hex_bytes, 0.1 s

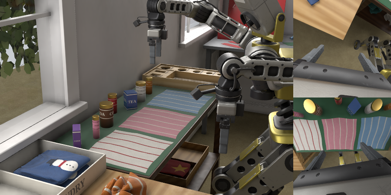R 40 406 1602, 0 100 0, 22 0 98, 110. L 218 487 1008, 0 100 0, 22 0 98, 110. Base. Camera 678, 0 34 94, 100 -1 0

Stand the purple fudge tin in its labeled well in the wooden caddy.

8008008008008008000008008008008008008000007FF80073A
